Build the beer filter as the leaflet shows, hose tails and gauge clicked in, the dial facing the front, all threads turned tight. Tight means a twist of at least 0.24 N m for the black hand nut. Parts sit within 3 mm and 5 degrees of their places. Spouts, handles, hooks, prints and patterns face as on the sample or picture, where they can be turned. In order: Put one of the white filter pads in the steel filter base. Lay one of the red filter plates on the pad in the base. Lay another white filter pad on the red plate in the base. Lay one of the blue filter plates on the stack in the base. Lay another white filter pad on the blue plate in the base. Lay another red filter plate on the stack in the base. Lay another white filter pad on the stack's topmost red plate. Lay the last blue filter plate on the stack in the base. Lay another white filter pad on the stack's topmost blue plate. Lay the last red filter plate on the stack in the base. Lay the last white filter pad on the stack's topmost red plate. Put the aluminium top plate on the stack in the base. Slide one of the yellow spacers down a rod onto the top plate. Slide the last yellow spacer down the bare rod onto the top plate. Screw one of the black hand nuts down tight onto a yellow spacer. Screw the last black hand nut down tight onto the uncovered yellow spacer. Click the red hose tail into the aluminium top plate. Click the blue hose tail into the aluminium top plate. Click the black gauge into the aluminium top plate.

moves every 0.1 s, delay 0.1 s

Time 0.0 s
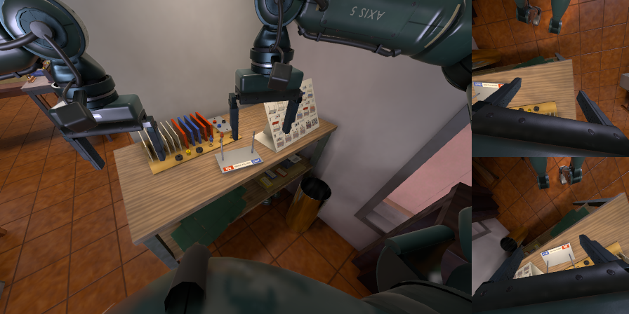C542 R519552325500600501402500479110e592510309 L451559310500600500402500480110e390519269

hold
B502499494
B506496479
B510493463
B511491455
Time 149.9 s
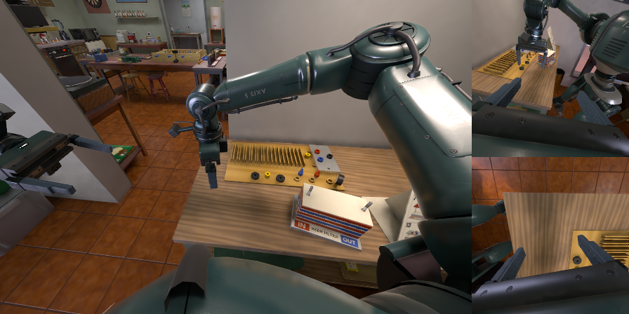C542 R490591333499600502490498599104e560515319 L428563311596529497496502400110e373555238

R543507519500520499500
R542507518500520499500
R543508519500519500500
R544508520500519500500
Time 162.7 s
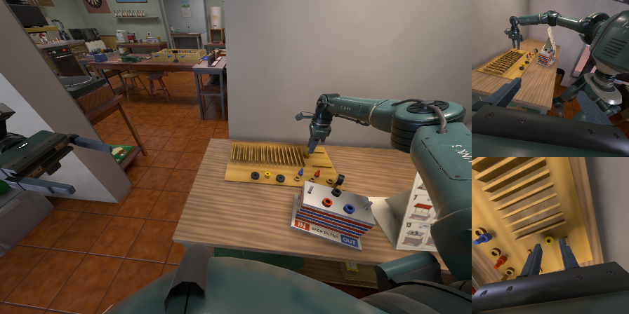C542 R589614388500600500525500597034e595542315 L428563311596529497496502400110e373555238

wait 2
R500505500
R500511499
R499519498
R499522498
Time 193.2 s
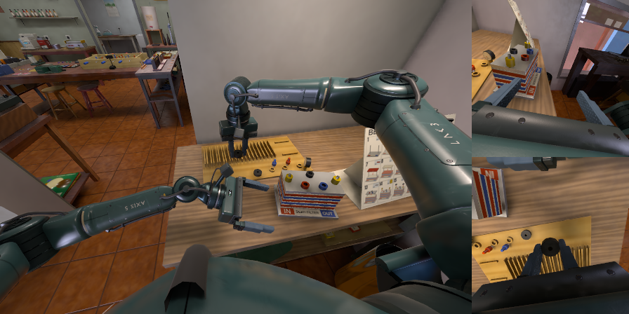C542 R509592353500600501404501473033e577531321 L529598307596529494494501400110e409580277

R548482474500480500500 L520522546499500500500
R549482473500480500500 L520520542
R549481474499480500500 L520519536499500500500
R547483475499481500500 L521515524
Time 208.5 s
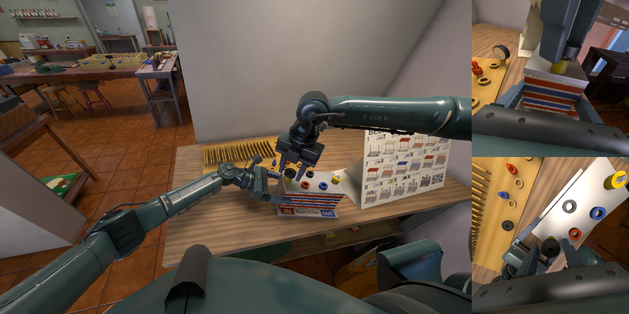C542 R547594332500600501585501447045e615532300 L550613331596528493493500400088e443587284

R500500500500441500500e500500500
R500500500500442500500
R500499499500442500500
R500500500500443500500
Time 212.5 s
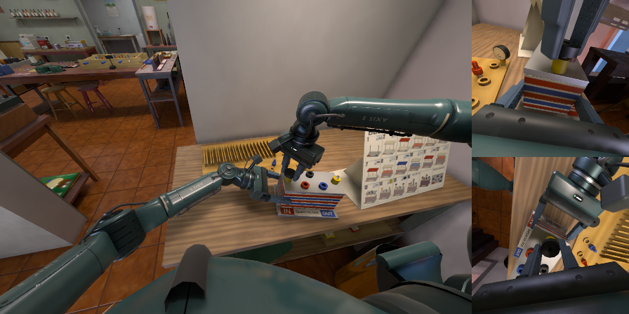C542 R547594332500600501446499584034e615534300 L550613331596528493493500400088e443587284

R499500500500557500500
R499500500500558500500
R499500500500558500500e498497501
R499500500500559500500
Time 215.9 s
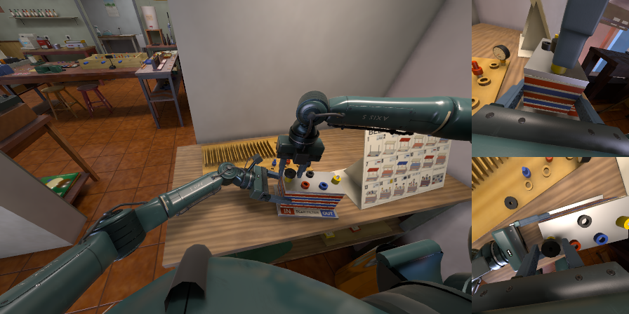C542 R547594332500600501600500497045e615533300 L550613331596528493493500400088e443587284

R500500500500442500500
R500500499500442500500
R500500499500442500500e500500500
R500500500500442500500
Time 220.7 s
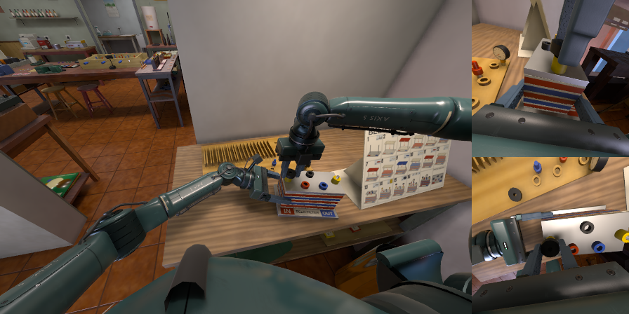C542 R547595332500600501600500495033e615533300 L550613331596528493493500400088e443587285

R500500501500558499500
R500500501500558499500e499497501
R500500501500557499500
R500500501500557499500
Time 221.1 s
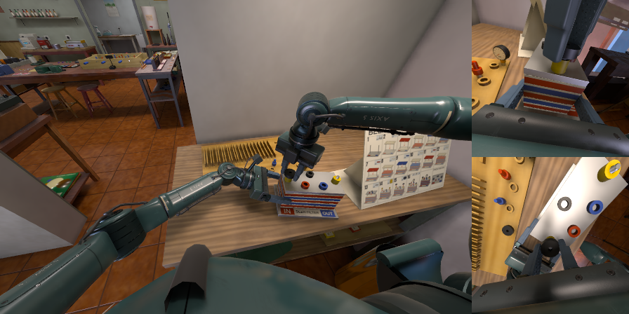C542 R547595332500600501564501423033e615533300 L550613331596528493493500400088e443587285

R500500500500557499500
R500500500500552499500e500497500
R500500500500533499500
R500500500500514500500
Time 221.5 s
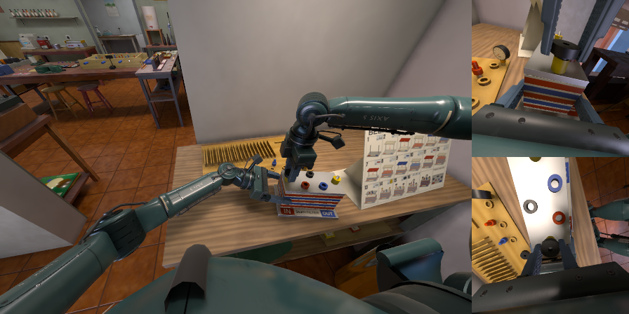C542 R547595332500600501494501400033e615532300 L550613331596528493493500400088e443587284

hold
hold
R500500500500499500512
R500500500500495500500
R500500500500477499500
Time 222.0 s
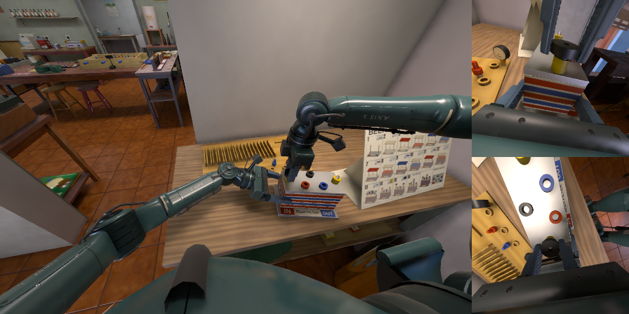C542 R547595332500600501489501401033e615531300 L550613331596528493493500400088e443587285

R500500500500458499500
R500500500500447500500
R501500500500444500500e499498500
R501500500500442500500
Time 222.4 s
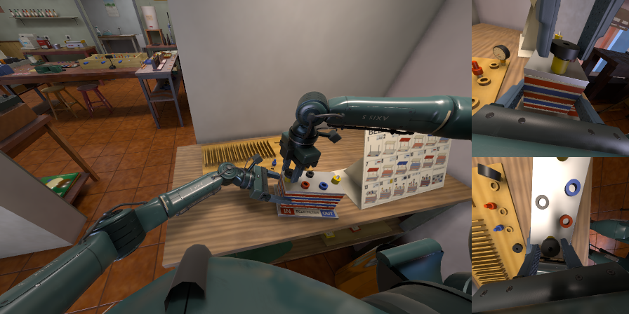C542 R547595332500600501538501407045e615532300 L550613331596528493493500400088e443587285

R500499500500442500500
R500500499500443500500
R500500500500442500500
R500500500500442500500e498499501
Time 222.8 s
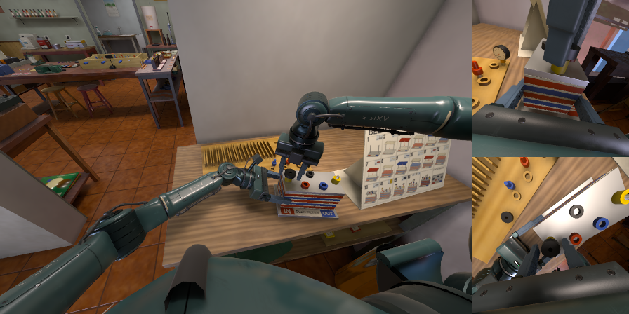C542 R547595332500600501594500465045e615533300 L550613331596528493493500400088e443587284

R500500500500442500500
R499500500500442500500
R500500500500442500500
R500500500500442500500e500499500
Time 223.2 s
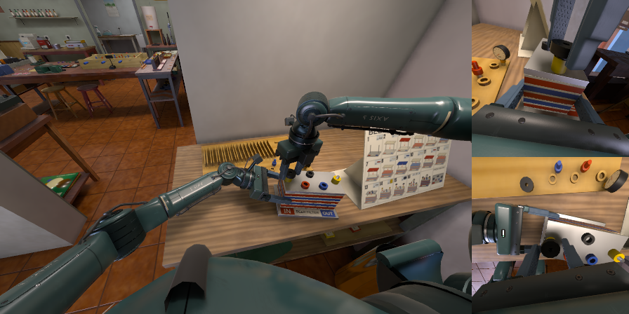C542 R547595332500600501589500546045e615533300 L550613331596528493493500400088e443587285

R500500499500442500500
R500499499500442500500
R500500500500443500500
R500500500500442500500e500501500
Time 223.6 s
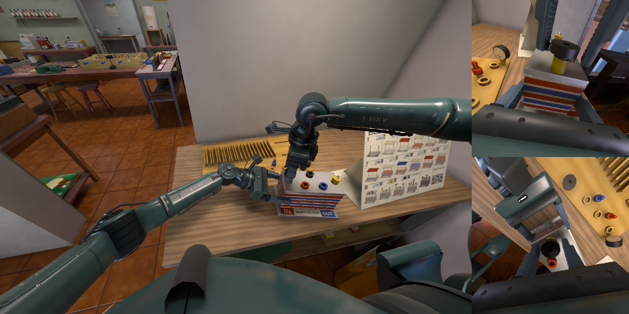C542 R547595332500600501526499597045e615533300 L550613331596528493493500400088e443587284

R500500500500442500500
R500500500500442500500
R500500500500442500500e498499501
R500500500500443500500
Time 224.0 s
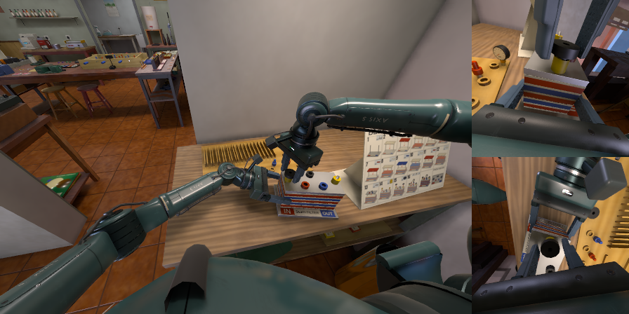C542 R547595332500600501446499584045e615534300 L550613331596528493493500400088e443587284

R499499499500442500500
R500500499500442500500
R500500500500442499500e499500501
R500500500500442499500
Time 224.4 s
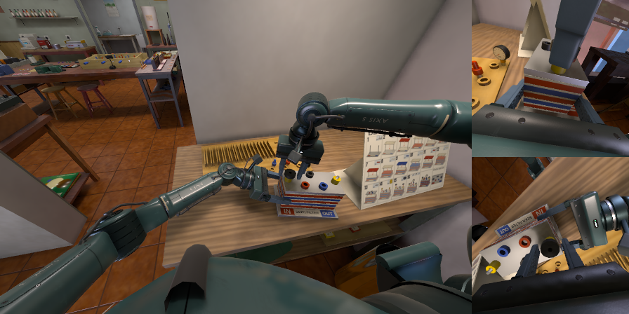C542 R547595332500600501401500517045e615535300 L550613331596528493493500400088e443587284

R500499500500441500500
R500500500499445500500
R500500500500450500500e499497500
R500500500500468500500
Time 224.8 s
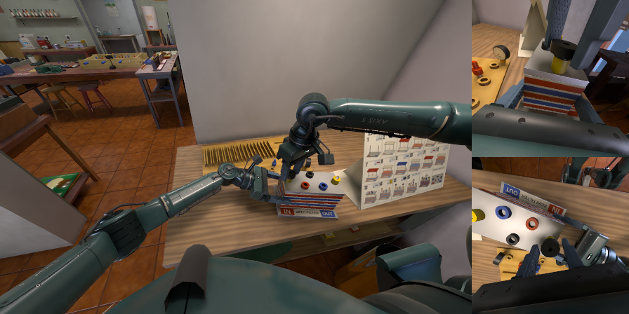C542 R547595332500600501420500440045e615535300 L550613331596528493493500400088e443587284

R500499500500487500500
R500500500
R500500499500500500481
R500500499
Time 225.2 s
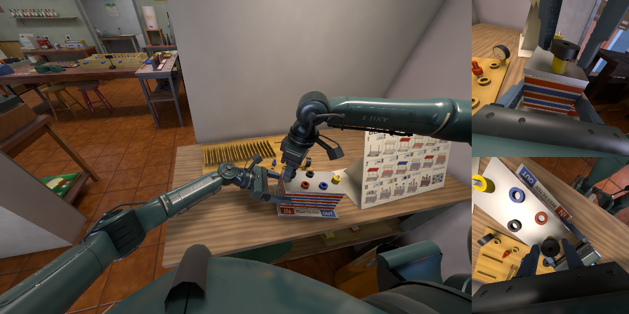C542 R547594332500600501441501419045e615534300 L550613331596528493493500400088e443587285

hold
hold
R499500500500504500500
R499500500500522500491
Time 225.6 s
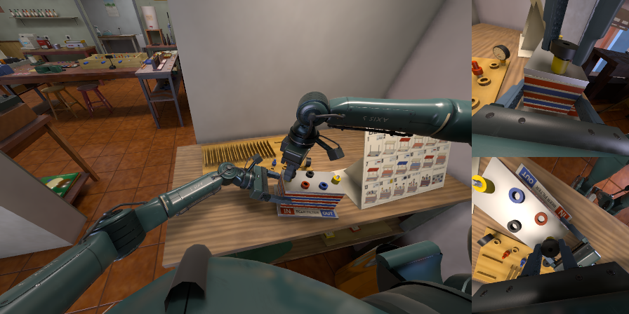C542 R547595332500600501441501419033e615534300 L550613331596528493493500400088e443587285

R499500500500541500500
R499500500500553500500
R500500500500557500500
R500500500500559500500e498498501
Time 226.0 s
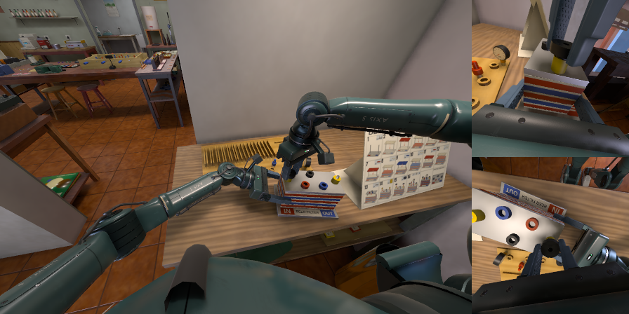C542 R547595332500600501410500456032e615534300 L550613331596528493493500400088e443587285

R500500500500559500500
R499500500500558500500
R499500500500557500500
R500500500500558500500e499496500
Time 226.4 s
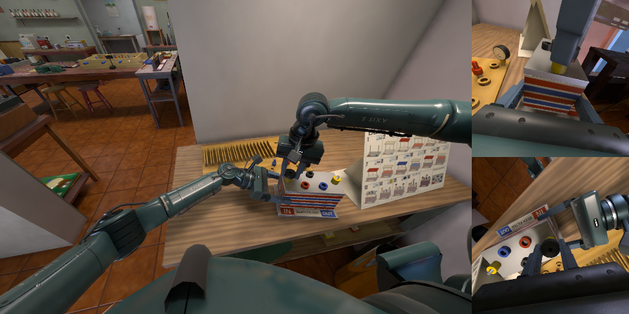C542 R547595332500600501407500538032e615534300 L550613331596528493493500400088e443587285

R500500500500558500500
R500500500500558500500
R500500500500558500500
R500500500500559500500
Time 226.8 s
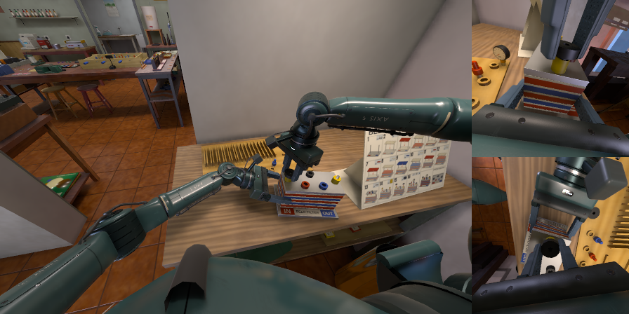C542 R547595332500600501465499594032e615533300 L550613331596528493493500400088e443587285

R500500500500558500500e498499501
R500500500500559500500
R500500500500558500500
R500500500500558500500e498498501
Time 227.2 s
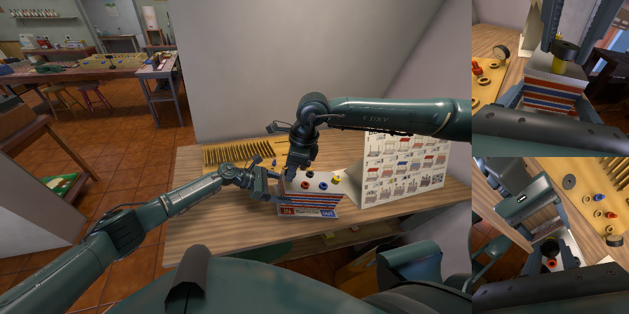C542 R547595332500600501546499589032e615533300 L550613331596528493493500400088e443587285

R500500500500558500500
R500500500500558500500
R500500500500559500500
R500500500500559500500e499496500
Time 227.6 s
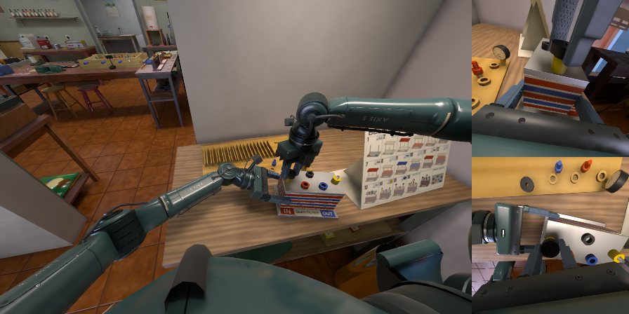C542 R547595332500600501596500527032e615533300 L550613331596528493493500400088e443587284

R500500500500559500500
R499500500500559500500
R499500500500558500500
R499500500500559500500
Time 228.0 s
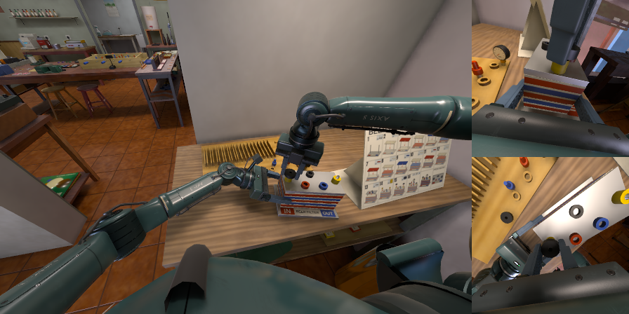C542 R547595332500600501585501447032e615532300 L550613331596528493493500400088e443587284

R499500500500559500500e500497500
R499500500500557500500
R499500500500552500500
R499500500500533500500
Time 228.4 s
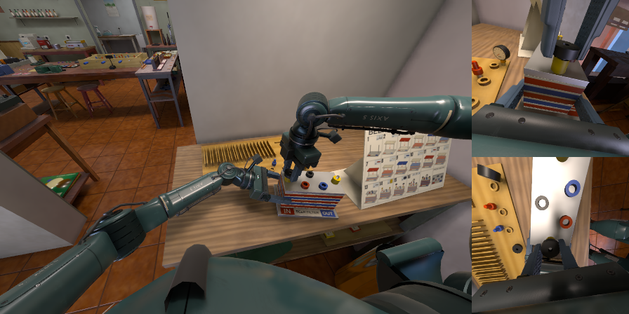C542 R547595332500600501519501402032e615532300 L550613331596528493493500400088e443587284

R500500500500516500490
hold
hold
hold
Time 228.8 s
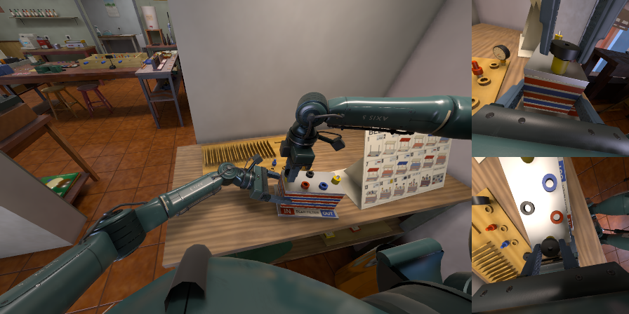C542 R547595332500600501493501400034e614532300 L550613331596528493493500400088e443587284

hold
R501500500500504500515 L500498500500500500522
hold
hold
hold
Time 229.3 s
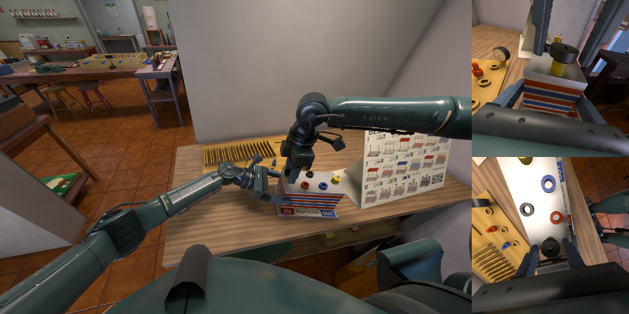C542 R547595332500600501490501400049e615532300 L550612331596528493493500400099e443587285

L499502500
hold
R500495500
R499486500
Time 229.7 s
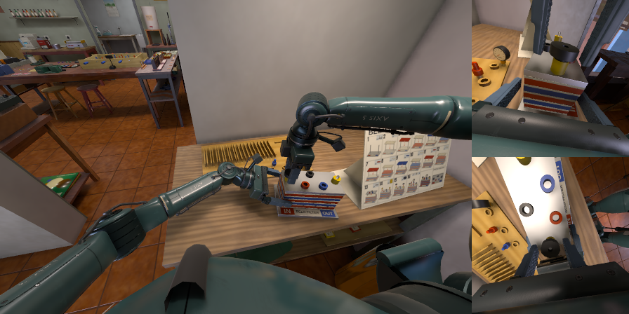C542 R547595332500600501489501401049e615532300 L550612331596528493493500400110e443587285

R497480503500497500500 L497499500
R494479509500493500500 L493498500
R490485515500487500500 L486496501
R486494519500483500500e483493514 L478493500
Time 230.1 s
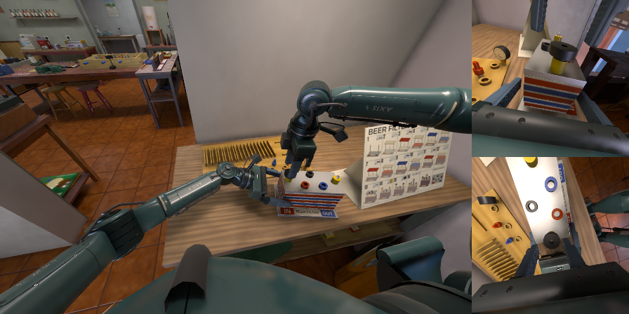C542 R546588334500600501494501400049e613530301 L549612331596528493493500400110e441587285

R484500522500480500500e480495516 L473488494
R484503523500480500500e481498515 L474484482
R484504522500480500500 L477481468
R484503522500480500500 L480477458
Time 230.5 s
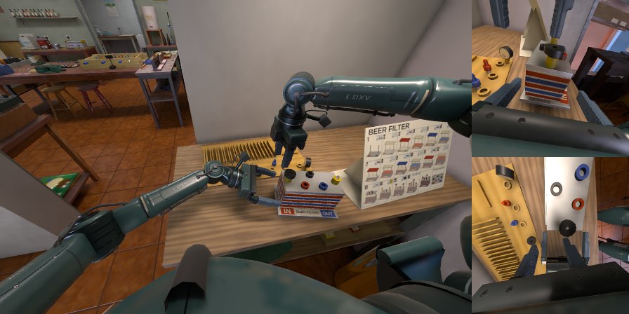C542 R540587343500600501520501402049e606528307 L539608328596529493493500400110e430586283

R484502522500480500500 L481476453
R484503523500480500500 L482476452e460483489
R484504523500480500500 L485479459
R485505522500480500500 L490485472
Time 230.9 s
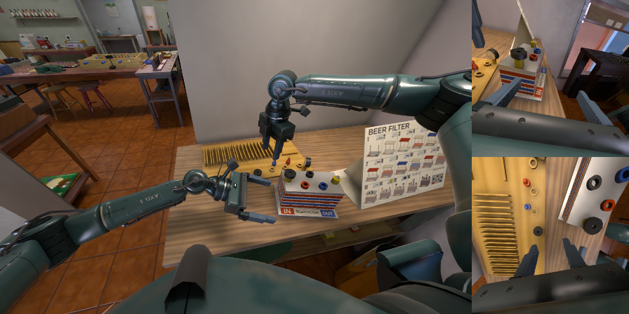C542 R533588352500600500548500412049e597529313 L531598310596529493493500400110e411581278

R488514518500484500500 L495492484
R492528512500489501500 L498496493
R496542506501494501500
R499552503
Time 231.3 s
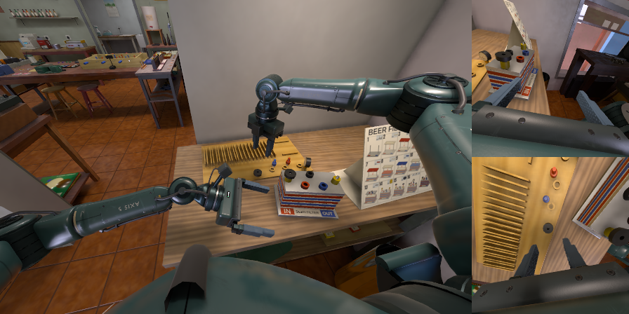C542 R528594359500600499567499425049e589532317 L528594302596528493493500400110e406578276

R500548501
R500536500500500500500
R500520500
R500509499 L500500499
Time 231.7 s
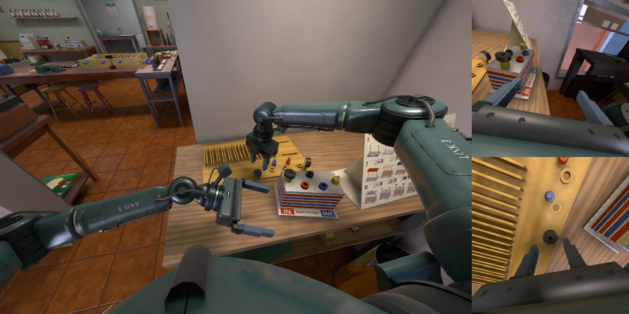C542 R527613360500600500568500427049e588541318 L527594302596528493493499400110e406578276

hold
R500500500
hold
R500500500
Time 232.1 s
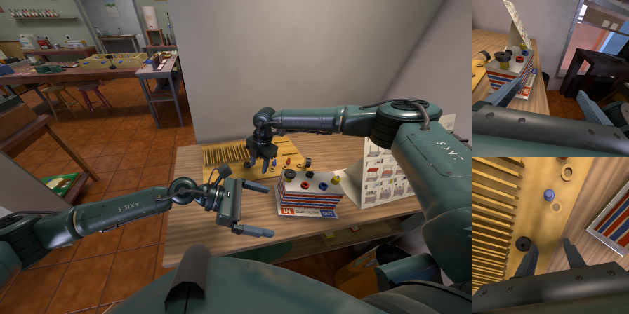C542 R527616360500600500568500427049e587542318 L528594301596528493492499400110e406578276

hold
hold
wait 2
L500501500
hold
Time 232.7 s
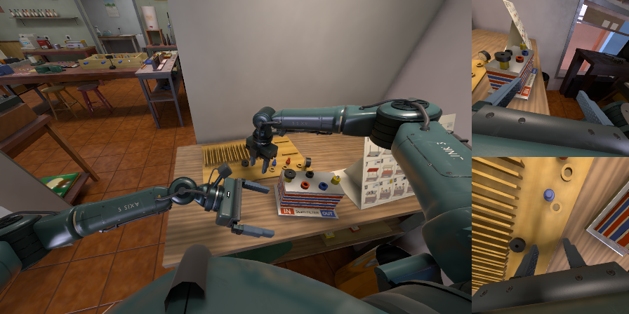C542 R527616360500600500568500427049e587542318 L527594301596528493492499400110e406578276

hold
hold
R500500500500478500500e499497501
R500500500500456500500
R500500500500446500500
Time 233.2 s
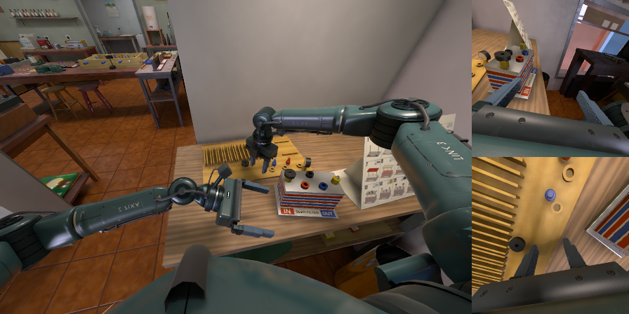C542 R527616360500600500576500435049e587542318 L527594301596528493492499400110e406578276

R499500501500448500500
R495500507500464500500
R488500514500480500500
R479500524500486500500
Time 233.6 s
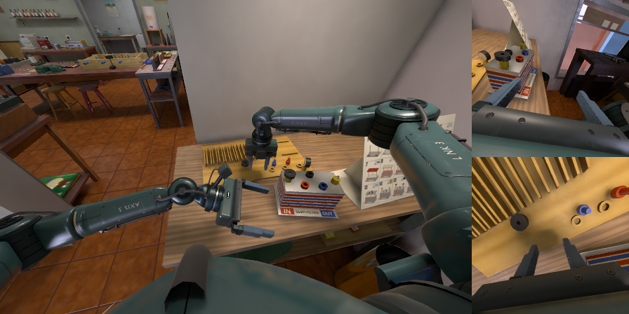C542 R527616361500600500600500497049e586542319 L527594301596528493492499400110e405578276

R473500532500485500500
R475500529500487501500
R483500519500492501500
R493500510501496500500
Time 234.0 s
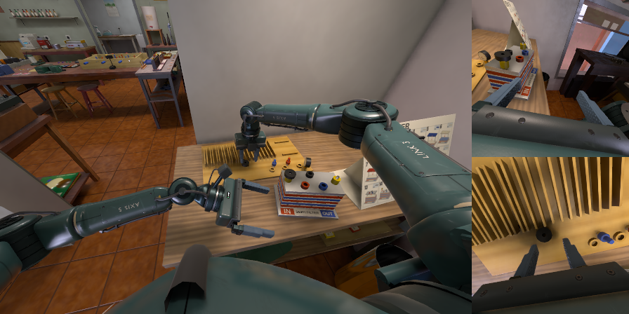C542 R517616372500600500599500517049e572545322 L528594301596528493492499400110e406578276

R497499504
hold
R500500500500500500500
R500500500
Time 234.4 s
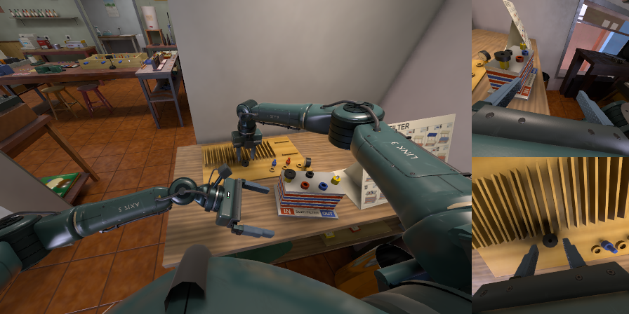C542 R515616375500600500598500520049e568545323 L528594301596528493492500400110e406578276

hold
hold
R500504500 L502503506
R500510500 L505507514
R500517500 L510513527
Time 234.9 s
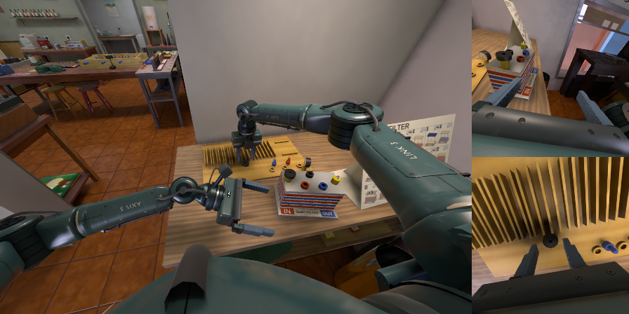C542 R515617375500600500598500521049e567546323 L528595303596528493492500400110e406578276

R500520500 L515518537
R500517500 L517523544
R500510500500499500477 L518524546500499500500
L518522541
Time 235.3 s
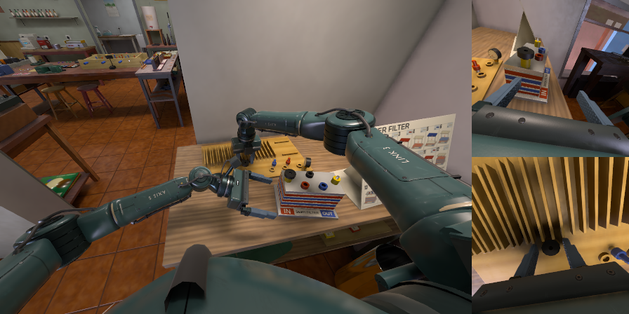C542 R515623375500600500598500521049e566549323 L534603319596528492492499400110e418584280

R500500500500500500500 L519519535
R500493500 L520515523
R500485500 L521511512
R500471500 L521508504
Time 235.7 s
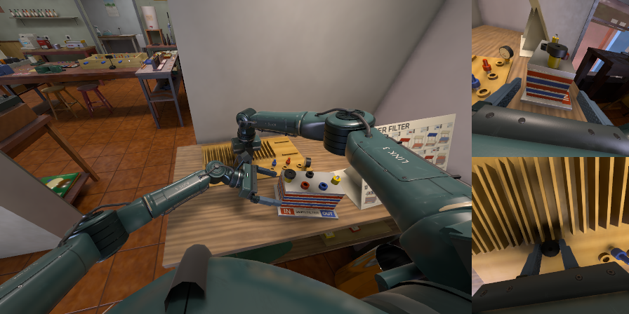C542 R515622375500600500598500521034e566549323 L542610331596528493493499400110e434587283

R500459500 L519506501
R500454500 L514505499
R500455500 L509504499500500500471
R500466500
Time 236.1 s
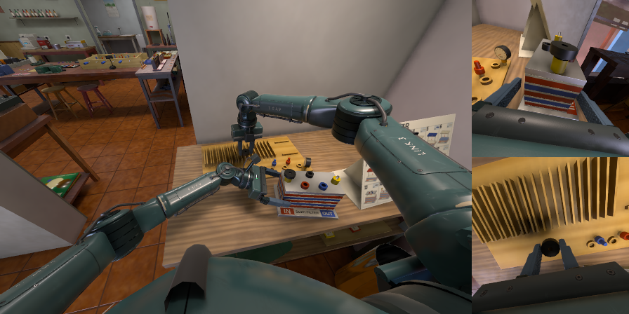C542 R515606375500600500598500521034e569542323 L550613331596528493493500400110e442587284

R500478500500497500500 L501500500
R500490500500481500500
R500497500500464500500e499495500
R500500500500451500500
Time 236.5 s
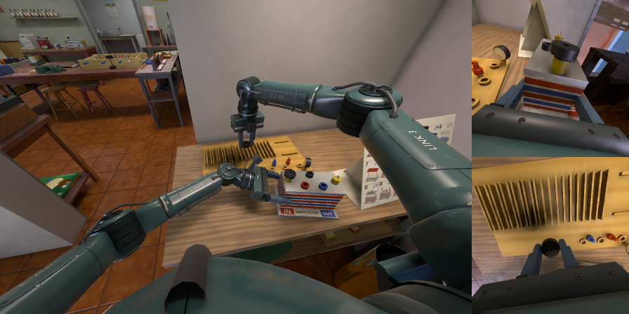C542 R515598375500600500593500538034e569537323 L550613331596528493493499400088e443587284

R499500500500445501500 L500500500500500500492
R500500500499443501500
R500500500500443500500
R500500500500442500500
